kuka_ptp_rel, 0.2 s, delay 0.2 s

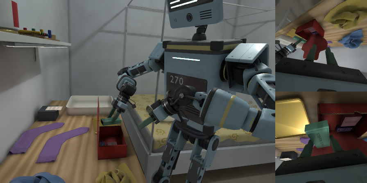R joints 46 62 -69 133 25 -80 79, 367 -272 118, 50 -7 -87, 13 99 0, 54. L joints 64 50 -69 128 61 -54 12, 395 75 238, 33 -63 -71, 89 46 0, 32. Torso joints 513. Base. Camera 796 560 523, -57 -78 -24, -82 57 7

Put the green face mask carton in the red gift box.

R: PTP_REL {A1 0.49, A2 -4.47, A3 0.04, A4 -2.52, A5 -1.30, A6 -3.97, A7 2.57}
R: GRIP(52.1)
L: PTP_REL {A1 0.01, A2 -0.05, A3 -0.01, A4 -0.02, A5 -0.03, A6 -0.03, A7 0.03}
